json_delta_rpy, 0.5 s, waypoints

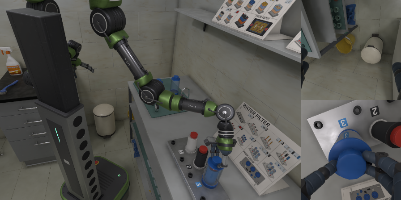R 29 -833 200, 3 2 -100, 85 52 4, 35, tips 0 -27 144, 12 25 146, -12 25 146. L 300 254 237, 41 -17 -90, -51 78 -37, 126, tips 0 75 145, 12 -74 147, -12 -74 147. Base. Camera -601 -806 883, 74 38 -56, 48 -87 4

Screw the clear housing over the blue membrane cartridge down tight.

{"right": {"position": {"x": 0.6, "y": -0.3, "z": 0.4}, "rotation": {"roll": 0.0, "pitch": 0.8, "yaw": -59.7}, "grip": 0.17, "thumb": {"thumb_x": 0.0, "thumb_y": 18.9, "thumb_z": -5.8}, "index": {"index_x": 0.0, "index_y": -14.6, "index_z": -4.0}, "middle": {"middle_x": 0.0, "middle_y": -13.6, "middle_z": -3.9}}, "left": {"position": {"x": 0.7, "y": 0.5, "z": -0.3}, "rotation": {"roll": -0.5, "pitch": -0.2, "yaw": 0.7}}, "base": {"forward": -0.4, "left": -0.1, "turn_left": 0.0}}
